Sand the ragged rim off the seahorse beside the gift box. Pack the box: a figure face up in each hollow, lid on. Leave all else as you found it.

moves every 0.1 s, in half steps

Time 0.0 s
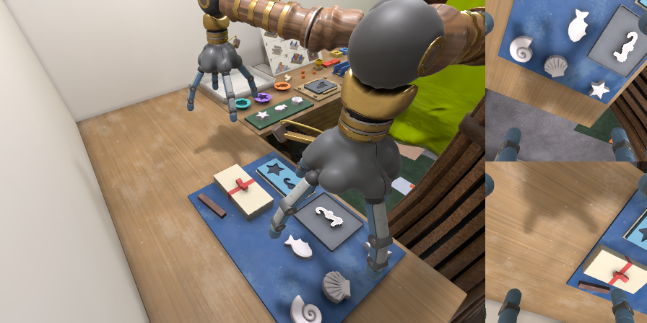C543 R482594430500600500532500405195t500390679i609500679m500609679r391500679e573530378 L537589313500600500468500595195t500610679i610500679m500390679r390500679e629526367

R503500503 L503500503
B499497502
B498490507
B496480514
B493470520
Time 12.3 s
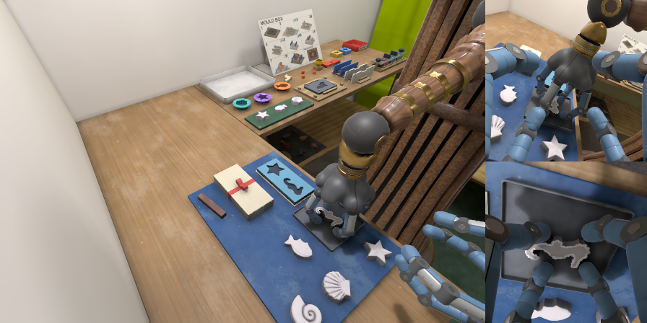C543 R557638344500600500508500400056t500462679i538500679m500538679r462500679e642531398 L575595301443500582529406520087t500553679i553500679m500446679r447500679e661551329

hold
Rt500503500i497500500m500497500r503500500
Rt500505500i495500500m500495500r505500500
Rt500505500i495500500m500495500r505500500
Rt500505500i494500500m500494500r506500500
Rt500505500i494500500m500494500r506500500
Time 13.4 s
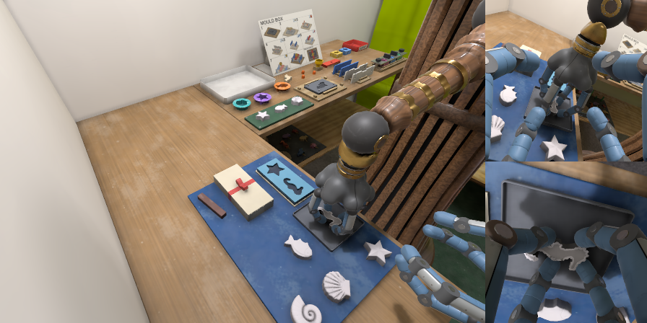C543 R557638344500600500508500400041t500469679i527500679m500530680r476500679e642531398 L575595301443500582529406520087t500553679i553500679m500446679r447500679e661551329

Rr506500499
Rt500503499i496500499m500495498r504500498
Rt500508497i489500495m500488494r510500494
Rt500512495i483500492m500482491r516500491
Rt500508496i488500494m500487494r512500493
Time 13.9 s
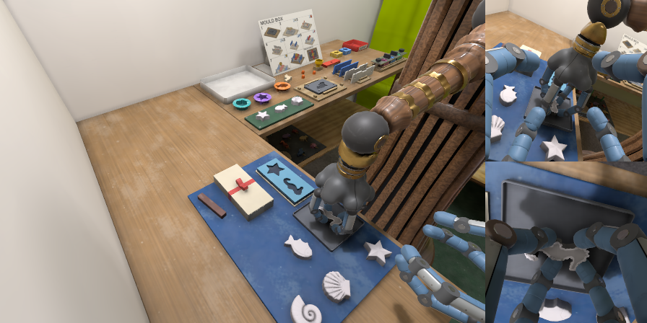C543 R557638344500600500508500400038t500471678i526500678m500528678r480500678e642531398 L575595301443500582529406520087t500553679i553500679m500446679r447500679e661551329

Ri489501495m500488495
hold
Rt500508497r512500494
hold
R503498503
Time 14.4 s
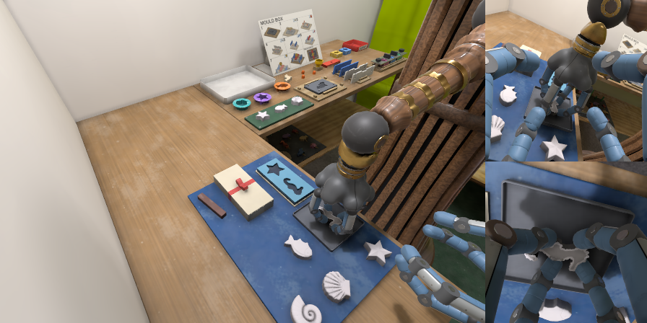C543 R557638344500600500508500400037t500471678i525500678m500528678r479500678e642531398 L575595301443500582529406520087t500553679i553500679m500446679r447500679e661551329

R503486503497500500500e481490479
R503474503492500497500
R501468504484500491500 L500500508
R500468506475502487500t500509496m501488495r510495495 L496500517500502500500
R500468506468502485500i494503498r508493496 L490498528500506500500
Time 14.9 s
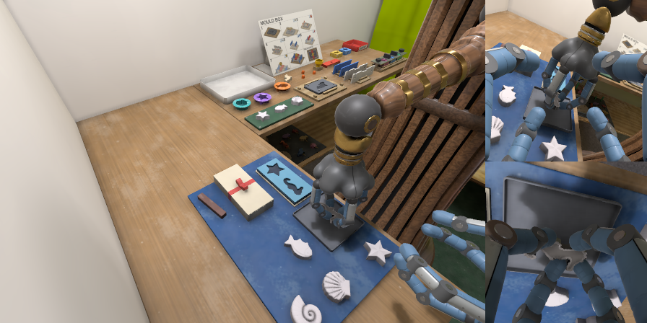C543 R557632344505599488507488401037t500471679i520497676m499527678r483504677e645529397 L574596302443500582529406519087t500553679i553500679m500446679r447500679e661551329

R501468504465500485500t500511495i495505498m502486494r509491496 L487498536500510500500
R500468503465500485500t500513494i496505498m502485492r511491494 L482500546500512500500
R500468503467500484500i496506498m502484492r511491494e464500481 L477500555500514500500
R501468504466502482500r511490494e459500478 L477498558499514499500
R501470501466502482500i496507498m501484492r511489494e456504480 L478498554499512499500
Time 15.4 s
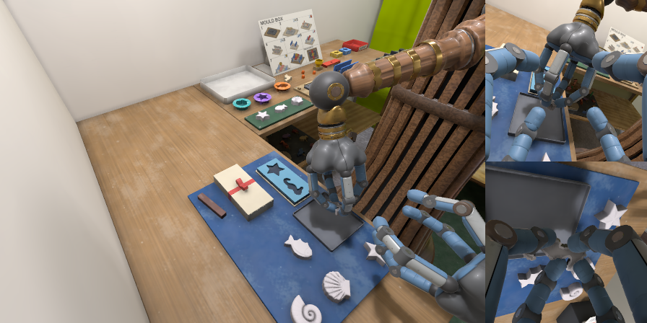C543 R557622343519588457502456410036t500470679i518497675m499526678r483504677e644528396 L569595314454500589530406516087t500553679i554500679m500446679r446500679e659551332

R501470501465500485500e451506484 L482498549500512500500
R503468503465500485500i497508498r510488494 L483500542501510501500
R503470503466500482500 L485500535500506500500
R501472501466500482500 L490500528500504500500
R501472501467500484500t499514493i497509499r511488494 L495498521
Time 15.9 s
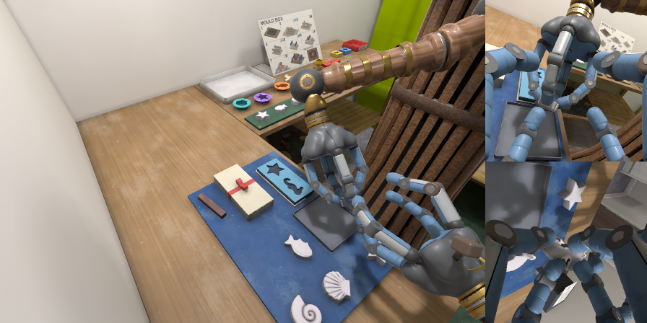C543 R558612342530567432493430429036t500470679i518497675m499526678r483503677e637529394 L565596325461500592531406513087t500553679i554500679m500446679r446500679e656551334

R501472501467500484500 L498498515
R503470500464500484500
R503470500464502484500
R503470500465502485500e449518508
R503470500467500484500e456534529
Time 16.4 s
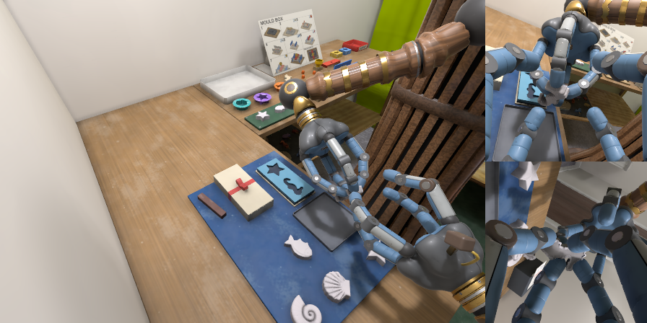C543 R558603340536537414481413455036t500470679i518497675m499526678r483503677e629531394 L564595326461500592531406513087t500553679i553500679m500446679r446500679e656552335

R503472500467500484500t499515492i498510499e459540542
R503474500465500485500e463538543
R503476500468500485500e464532538
R504480502475502487500e468526531
R503484500482502492500e473520524
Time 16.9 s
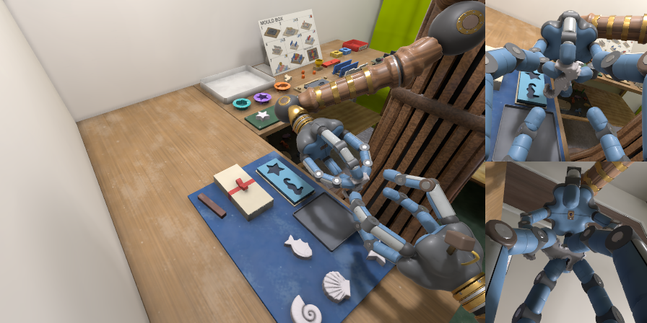C543 R559595339539506408469407480036t500471679i518498675m498526678r483503677e625539404 L564595326461500592531406513087t500553679i553500679m500446679r446500679e656552335

R503490500488500495500e472514517
R503496503493500498500e473510508
R503500503
R501500501499500499500
hold
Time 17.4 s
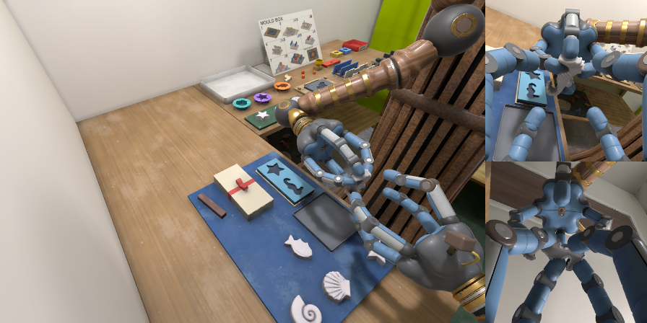C543 R559593339539500408466407486036t500471679i518498675m498526678r483503677e624541406 L564595326461500592532406513087t500553679i554500679m500446679r446500679e656552335

hold
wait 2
R503500503 L502500506
L502500509
hold
Rt499514492m502483491
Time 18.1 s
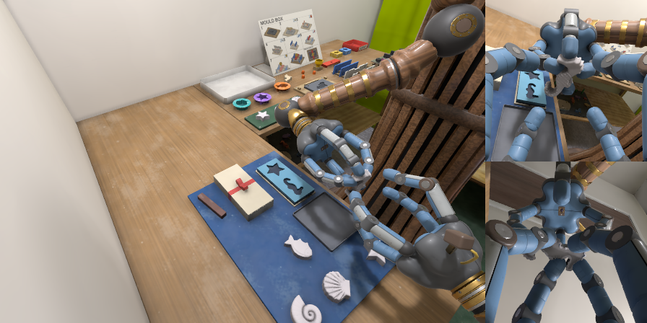C543 R559593339539500408466407486036t500470679i518498675m498526678r483503677e624541406 L564595327461500592531406513087t500553679i554500679m500446679r446500679e657552335

hold
hold
L497500508500500497500
L493500517
L492500524500500497500
